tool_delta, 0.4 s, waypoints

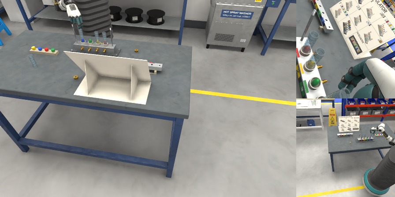R -461 633 1312, -1 100 -1, 50 -1 -86, 19, tips 15 29 124, 24 62 125, 6 63 125, -10 43 56, -22 41 51. Base. Camera 1663, 1 71 70, 100 -1 0

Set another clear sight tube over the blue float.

R500501519500501500485t500510498i500496499m500495498r500500500l501499501 B500500500
